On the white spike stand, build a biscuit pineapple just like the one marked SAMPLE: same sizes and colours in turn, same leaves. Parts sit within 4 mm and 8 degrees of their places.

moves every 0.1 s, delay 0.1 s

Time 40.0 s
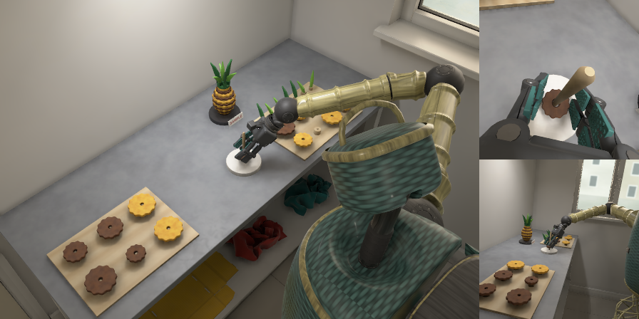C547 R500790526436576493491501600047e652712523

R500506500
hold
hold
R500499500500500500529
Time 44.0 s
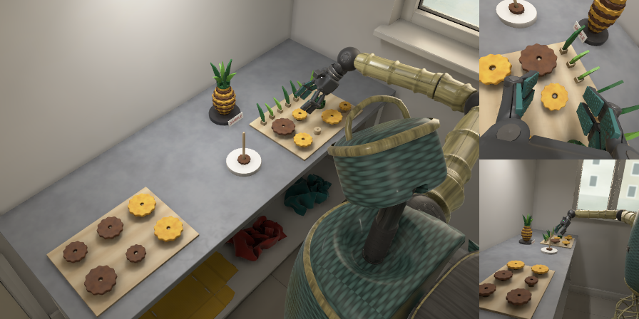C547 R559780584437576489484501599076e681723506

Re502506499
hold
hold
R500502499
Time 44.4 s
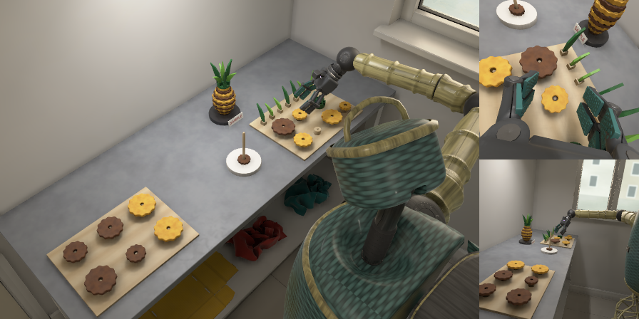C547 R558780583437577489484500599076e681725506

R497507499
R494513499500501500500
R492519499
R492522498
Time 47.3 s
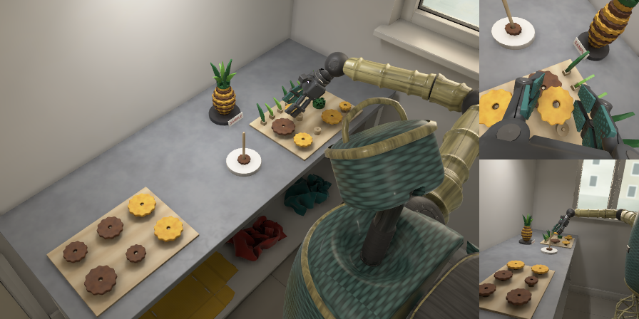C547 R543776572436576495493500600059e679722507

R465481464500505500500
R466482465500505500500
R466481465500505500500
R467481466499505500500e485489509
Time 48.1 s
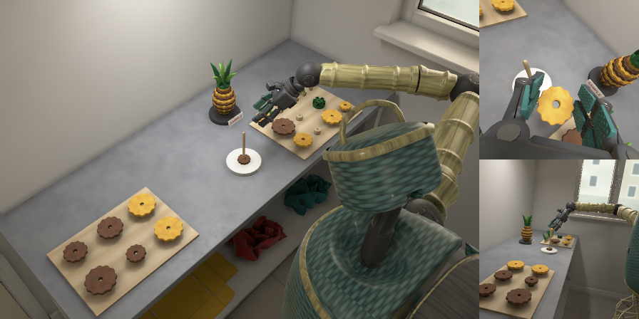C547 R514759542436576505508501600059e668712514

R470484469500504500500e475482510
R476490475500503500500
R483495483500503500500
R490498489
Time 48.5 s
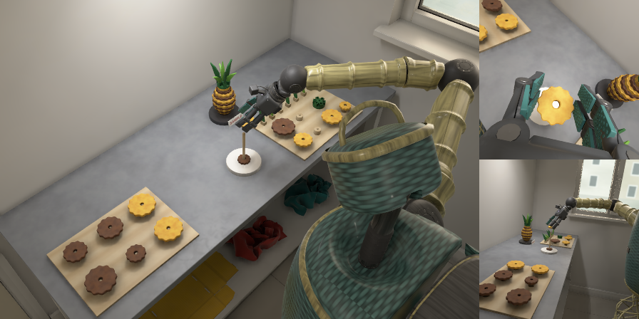C547 R501753529437577510515500599059e657703518

hold
R499499499
hold
hold
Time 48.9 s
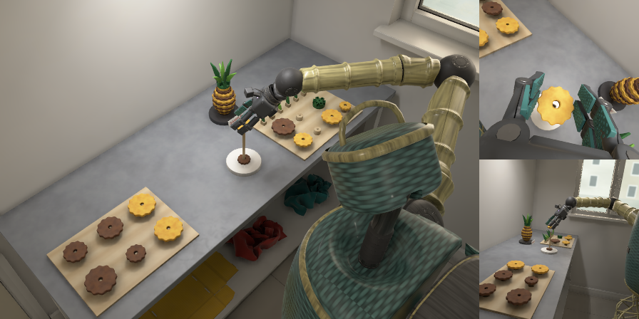C547 R499752526437577511517500599059e655701519

hold
R501500500
R502500501
hold
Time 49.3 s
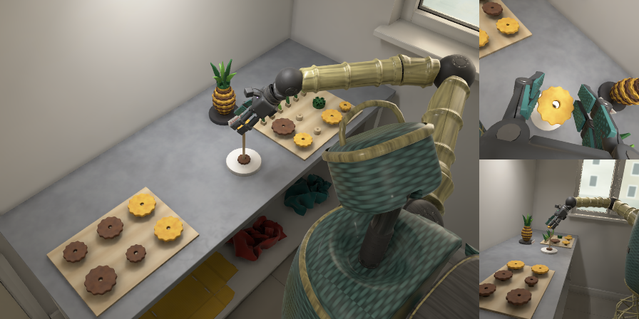C547 R498752526437577510516500599059e655701519

hold
hold
R499507500500501500500
R499514500
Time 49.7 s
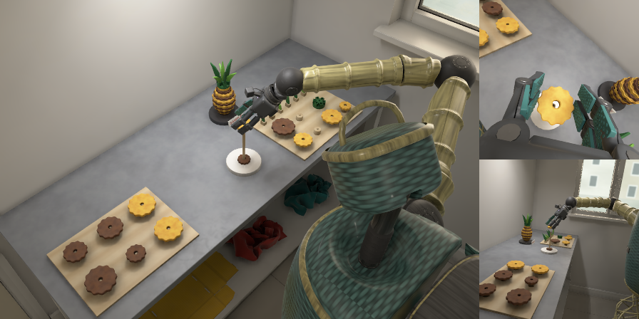C547 R499752526437577511517500599059e655701519

R500517500
R500517499500501500500
R500515499
R500515499
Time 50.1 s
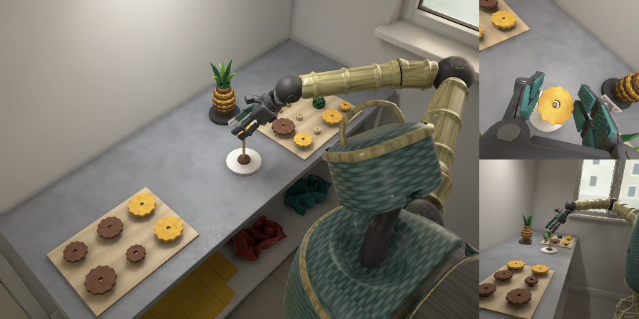C547 R499760527437577511518500598059e655703519

R500520500e499510503
R500527499e498512504
R500533499
R500535499
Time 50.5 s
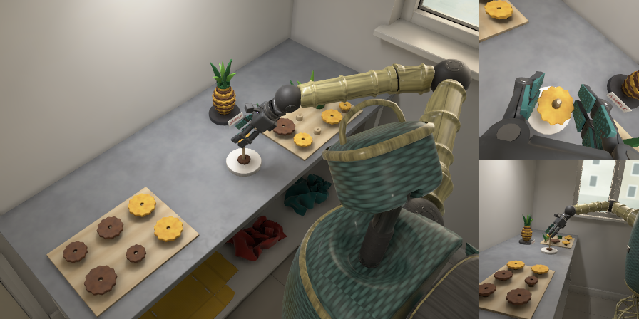C547 R499770527437577511518500598059e654706521

R499535499
R500534499
R500529500
R500522500
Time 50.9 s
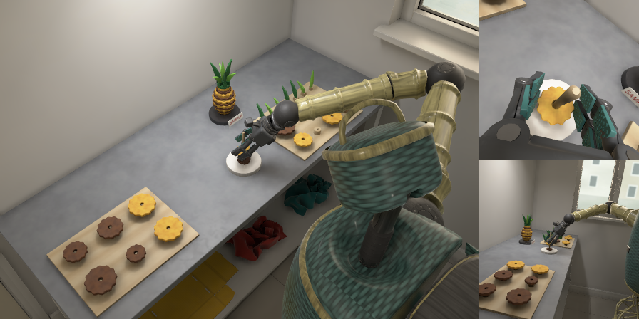C547 R499785526437577511518500598059e651710522

R500515499
R500511499
R500506499
hold
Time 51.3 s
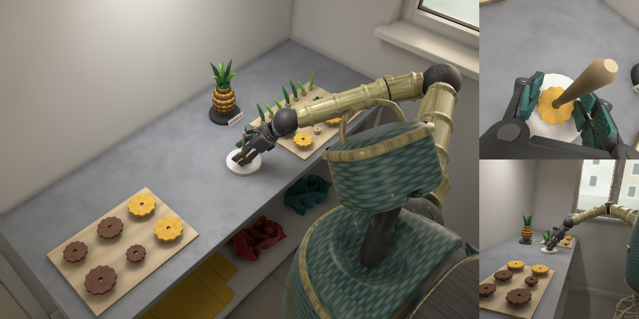C547 R499792526437577511518500598059e650712523

R500500500501500500497
hold
R500500500500500500500
hold
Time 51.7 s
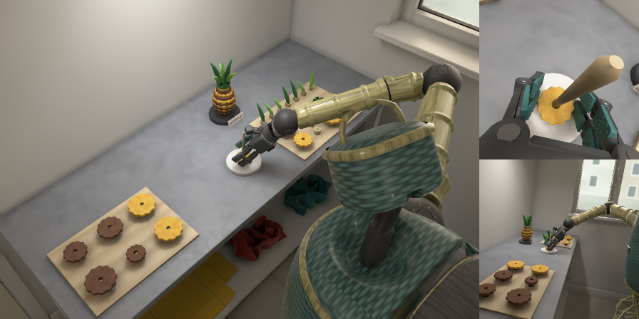C547 R499792526437576512518500598059e650712523

hold
R500500499500500500529
hold
hold
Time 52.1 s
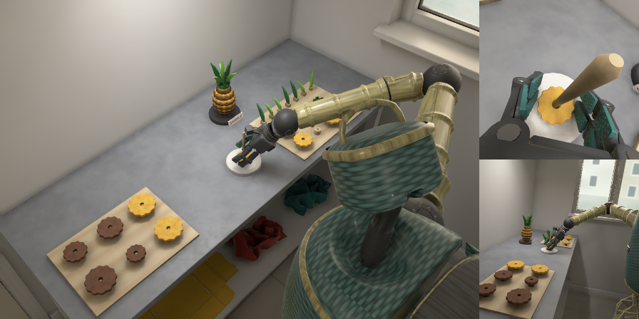C547 R499792526437576512518500598073e650712523

R499499500
R499495500
R499487499
R500475499e506495496
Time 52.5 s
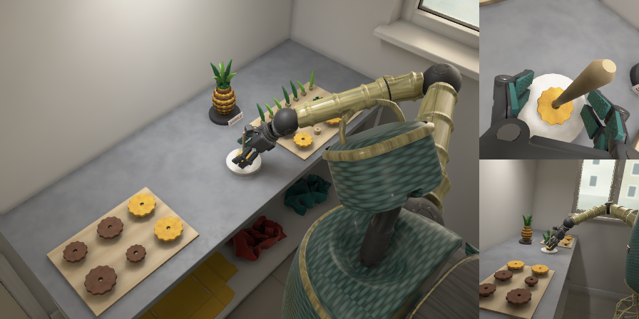C547 R499791527437576512518500598088e650712523

R500464500500499500500e508493495
R499454499e507490495
R498449498500499500500
R492451493500498500500
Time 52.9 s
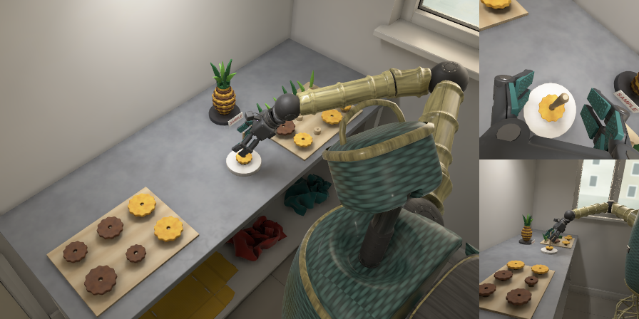C547 R499774526436576511517500599088e653708521

R483456486500498500500
R472467478500498500500
R464484471e461479509
R459497467500498500500e454482511
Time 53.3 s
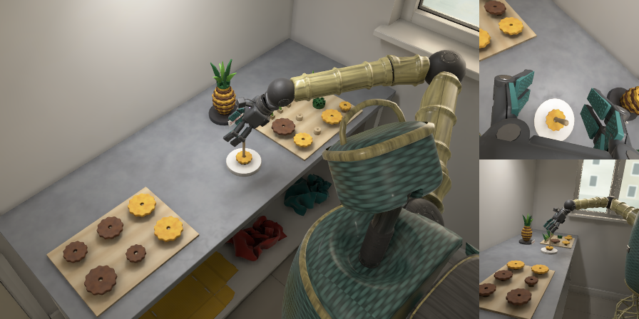C547 R490757519436576509514500599088e648699522

R459504467500498500500e451484510
R460506467e450486509
R460507466500498500500e448488507
R458507465e446488505
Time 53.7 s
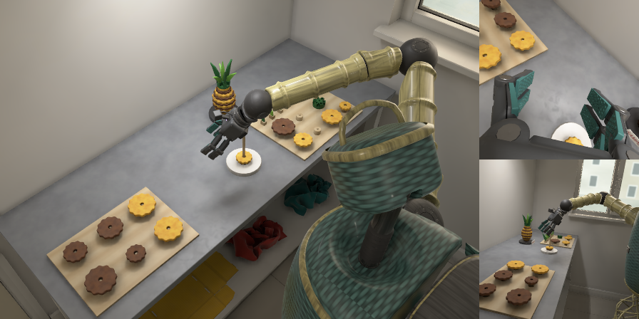C547 R472759505436577508512500599088e627692526

R458506466500498500500e446490503
R458506466e445493501
R460506466499499501500e447495499
R460507466500498501500e448497497
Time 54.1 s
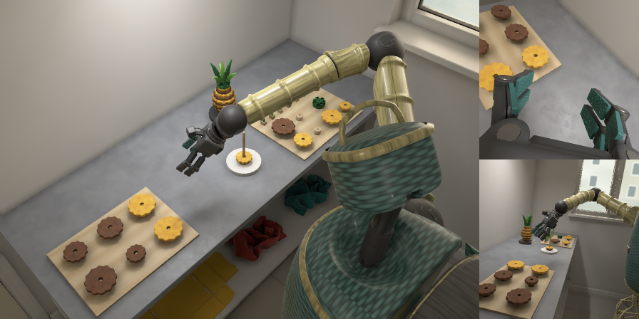C547 R454762490436577507510500600088e602687527

R460507467e447498495
R459506466500498500500e447499492
R459506467e449501491
R460507467e449502489
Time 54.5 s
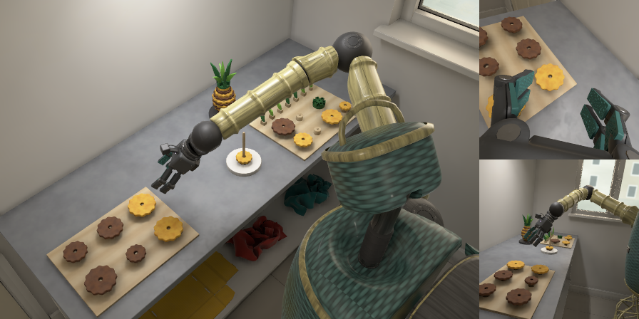C547 R436765475436577505507500600088e578686525

R460506467500498501500e451502487
R460506466e451505485
R460506466500498500500e452505483
R459507467e452505480
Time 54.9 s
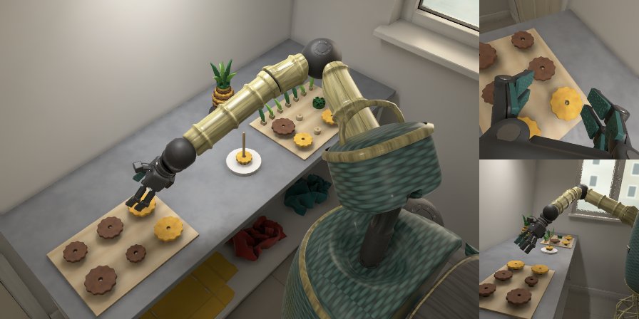C547 R418768461436577503505500600088e556687519

R459506467500499501500e454506479
R459506466500499501500e456507478
R460506467500498500500e457508476
R461508468e459510475
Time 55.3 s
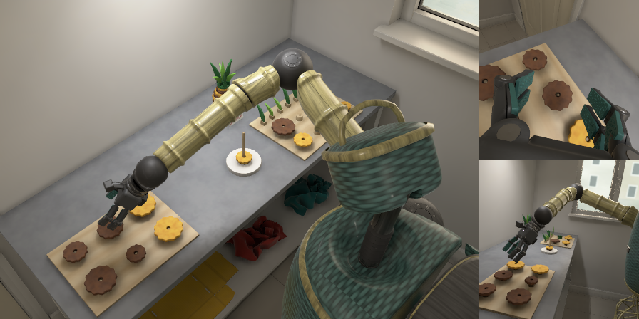C547 R400771446436577502503500600088e534689509

R461509469500499501500e461512475
R464513471500498501500
R468516474
R475516480
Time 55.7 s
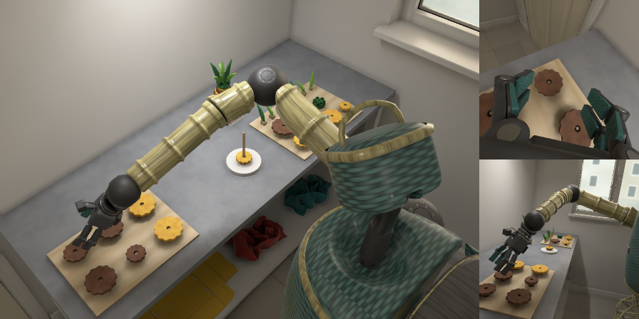C547 R383776433436577500500500600088e517694498

R484513487e484514489
R492509494e492511496
hold
R499500500
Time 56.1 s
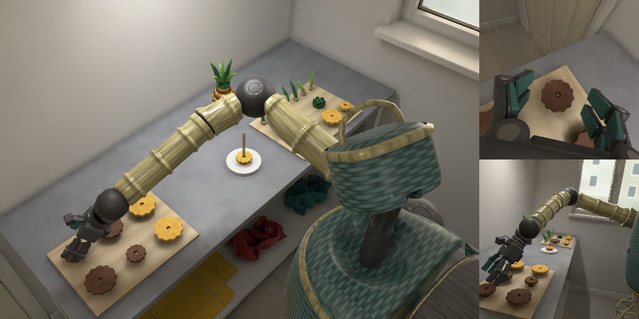C547 R377781428436577500500500600088e508699492

hold
hold
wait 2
R501500501
hold
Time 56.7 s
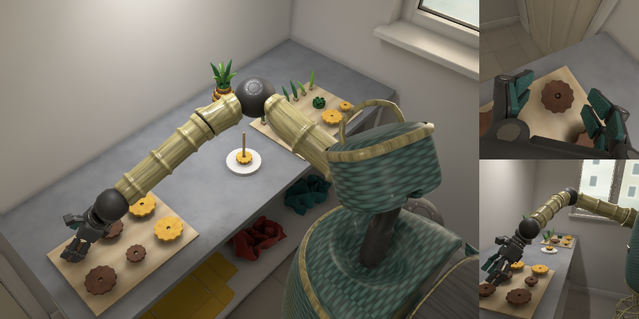C547 R377781428436577500500500600088e508699492

hold
hold
R494504501500499500500
R488510502500498500500
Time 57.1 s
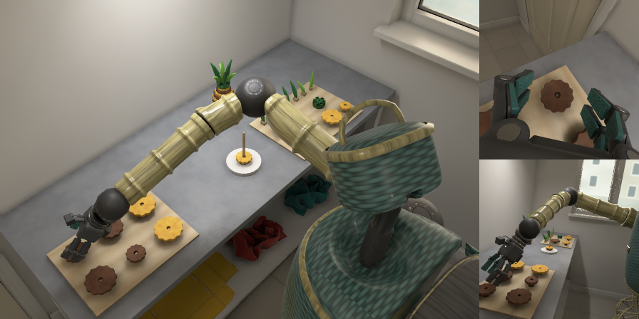C547 R377781428436577500500500600088e508699492

R486518502500498500500
R487521501500498500500
R492518500
R498514500e498513501
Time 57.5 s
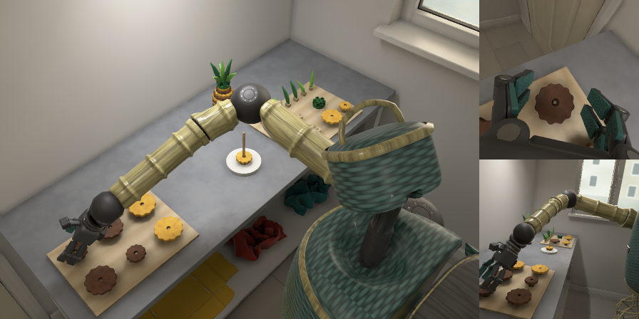C547 R372788429436577498497500600088e505704490

R501508500e501509503
Re500504501
hold
hold
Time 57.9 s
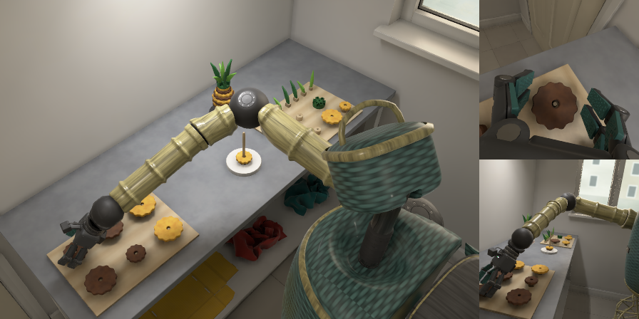C547 R371792429436577498497500600088e504708490

R500500500500499500481
hold
hold
hold
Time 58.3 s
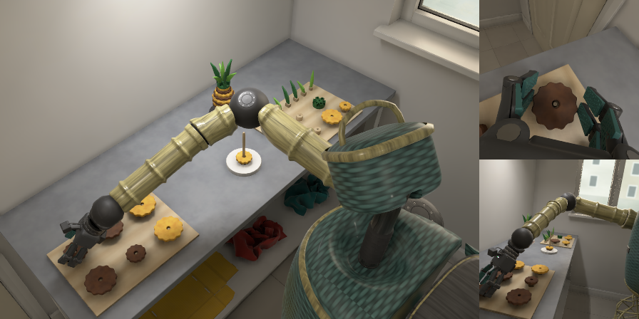C547 R371792429436577498496500600071e504708490

R500498500
R500492500
R501484501
R508475506
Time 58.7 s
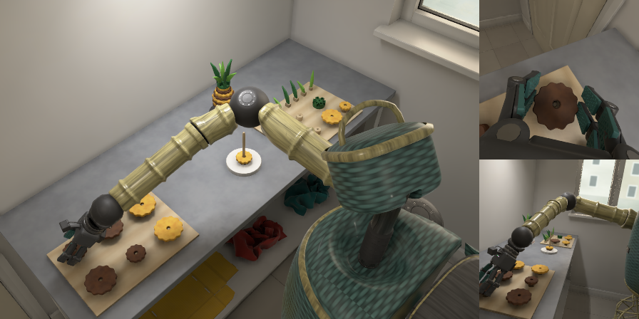C547 R371790429436577498496500600071e504707490

R517471513
R528477521e529484524
R536485528e536488530
R539489530500499500500e540489531
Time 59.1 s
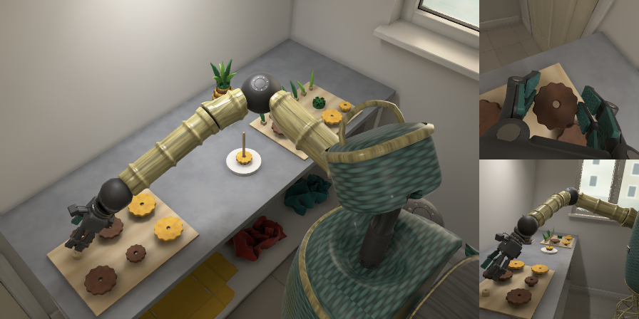C547 R380779436436577498496500600071e512699496

R540489531
R541489531
R541489532e545490526
R541489532499499499500e547493526
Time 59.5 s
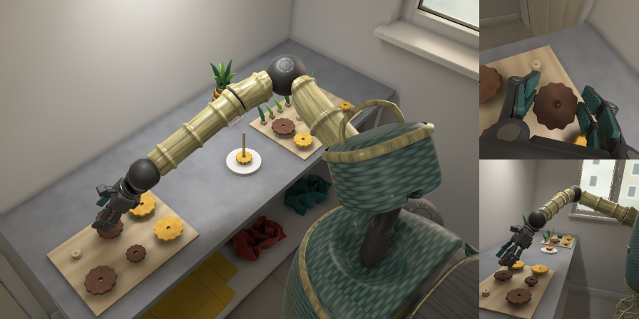C547 R398774449435576497496500600071e530693508

R541490532e548492523
R541489532500499500500e549491520
R541489530e549493518
R541489531e549494516
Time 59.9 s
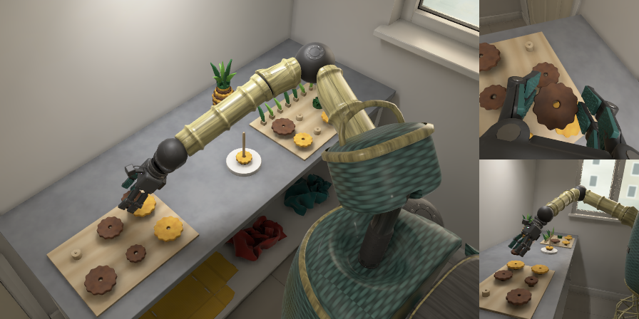C547 R416769463435576496494500600071e551690518

R540489532500499499500e550495514
R540489531e551497512
R540489531e553498511
R541489532e554499509
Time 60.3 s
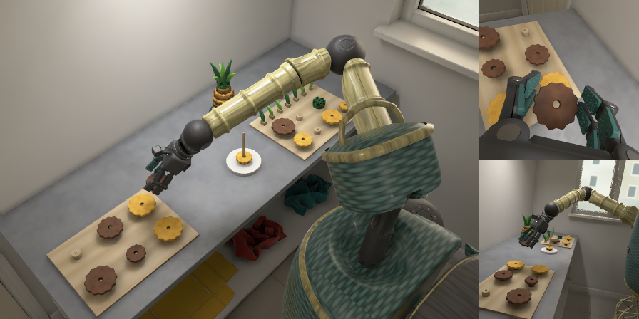C547 R434764476436576495493501600071e573688525

R540490531500499500500e554501507
R540489531e554504505
R540489531e553506503
R540489532e552508501
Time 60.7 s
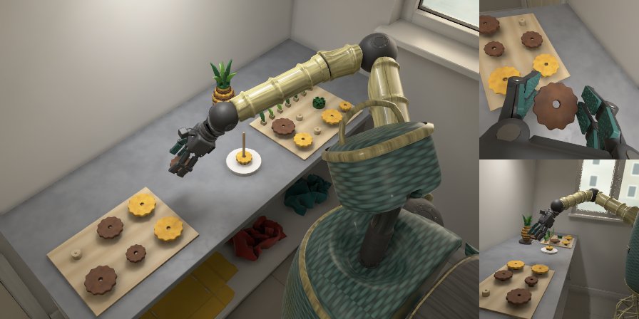C547 R451759490435576495493501600071e597688528

R540489531501499499500e552509499
R540489531e551511497
R540490531e549512495
R539491531e548515494
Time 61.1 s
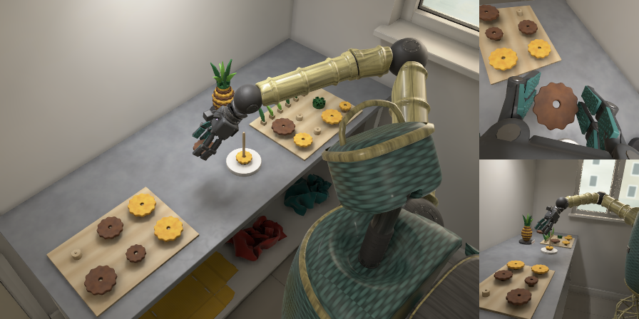C547 R469755503436576495492500600071e620692528

R539493530500499500500
R538496529
R536498528
R533500526
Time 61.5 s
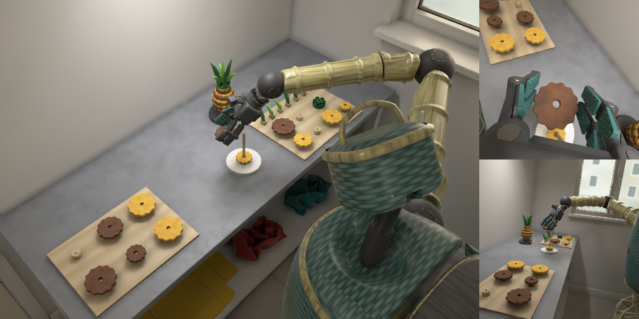C547 R486752516435576494491500600071e641699524

R531501524
R524501518e522513493
R515501512e513510496
R506501506
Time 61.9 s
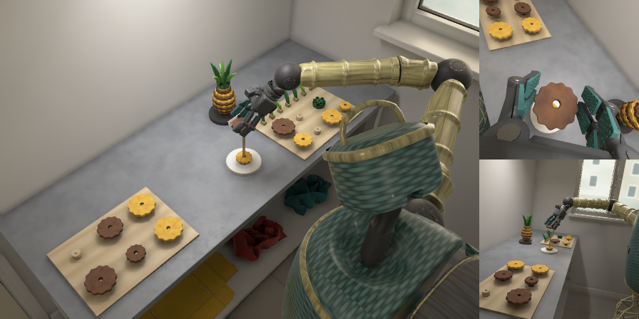C547 R498753525436576494491500600071e654705520

hold
R500500499
hold
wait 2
R499499499
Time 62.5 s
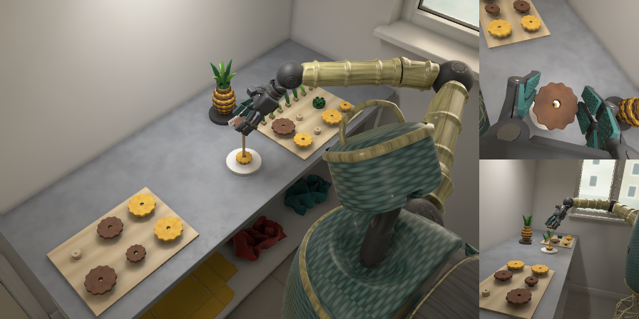C547 R499753526436576494491500600071e656707520

R498499498
hold
hold
hold
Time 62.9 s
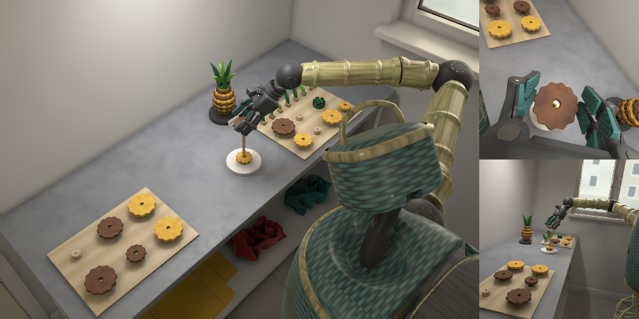C547 R499753526436576494491500600071e656706520

R500508500499498500500
R500516500498497499500
R500519500
R500517500500499500500
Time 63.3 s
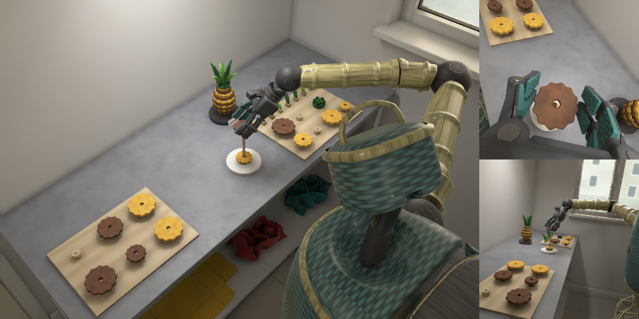C547 R499757526437577491488502599071e655707520

R500516499
R500519499
R500527500
R501534500e497513503
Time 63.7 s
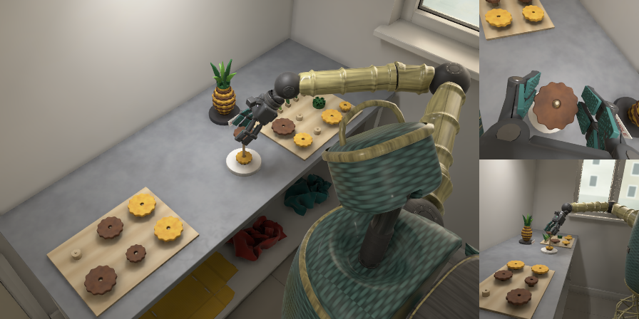C547 R499766526437577490487502599071e655709521

R501537499
R501538499
R500533500
R500527499
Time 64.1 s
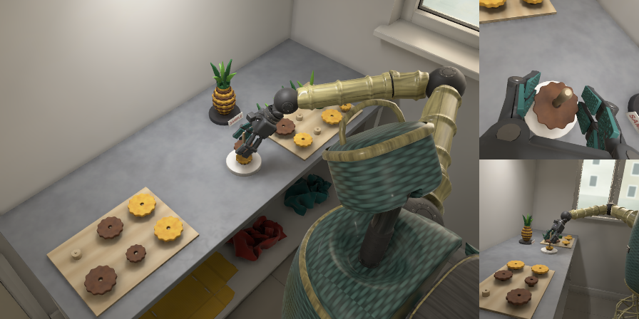C547 R499782526437577490487502599071e653714522

R500519499
R500513499
R500506500
hold
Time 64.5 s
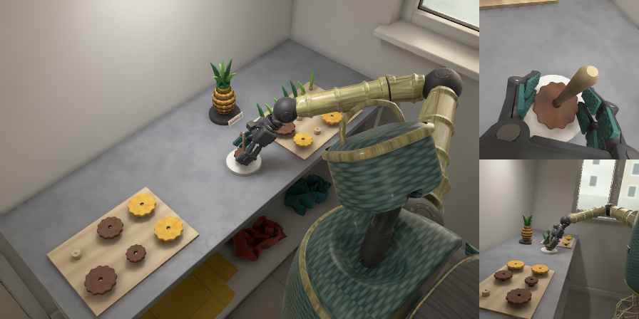C547 R499790526436577490487502599071e652716523

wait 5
R500499500
hold
hold
R500499500500500500527
hold
hold
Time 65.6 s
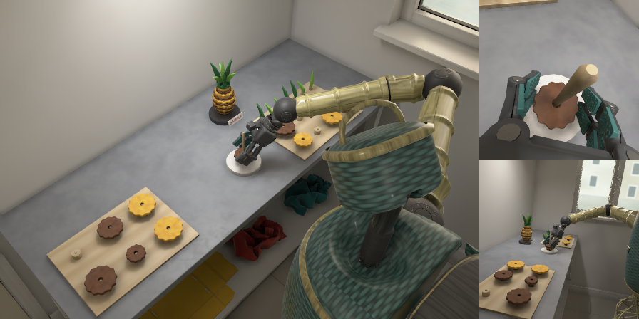C547 R499790526437577490487502599072e652716523

R500500499
R500500499
hold
R500495499
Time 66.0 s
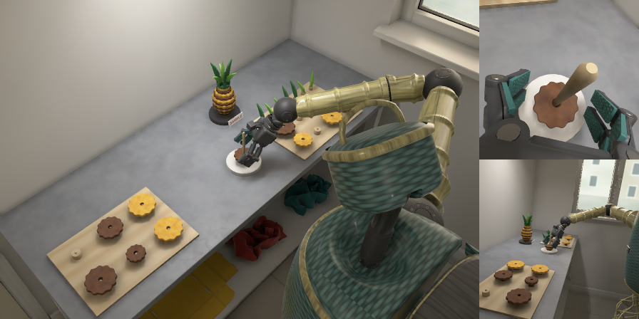C547 R499790526437577490487502599098e652716523

R500488499
R503479502
R510472506500501500500e515500493
R522474512500503500500
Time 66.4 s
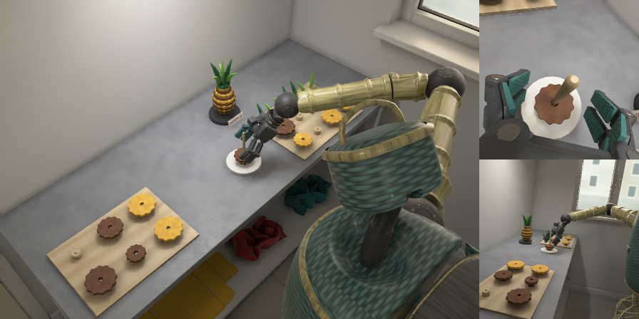C547 R501783527437577491488502599098e653714522

R535486520500503500500
R542494525500503500500
R543497526
R543498526500502500500
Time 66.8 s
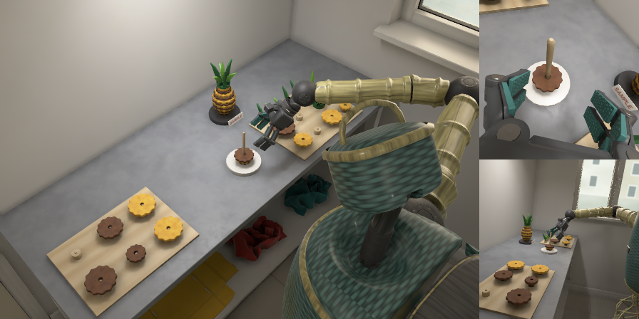C547 R516777536436576494492502600098e667718515

R544498526501503500500
R545497526501504499500
R545497526500503499500
R544497526500503500500
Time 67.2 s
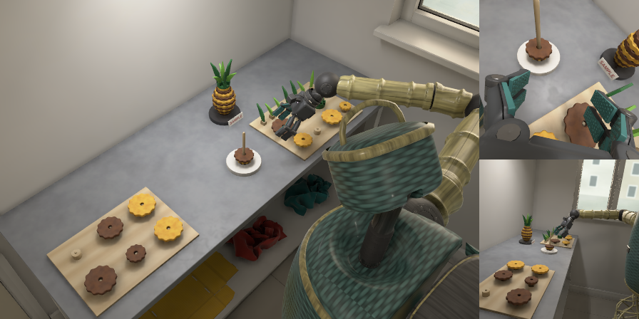C547 R536776547436577497497501600098e682724505

R543498526500503500500
R543498525500503499500
R543497526501503499500
R543497526501503500500
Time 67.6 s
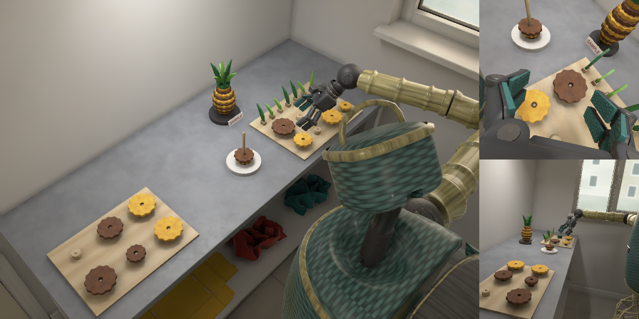C547 R555775559436576499501502600098e693731496

R544497526501503500500
R543499526500503499500
R542501525500503499500
R538506522e510504488
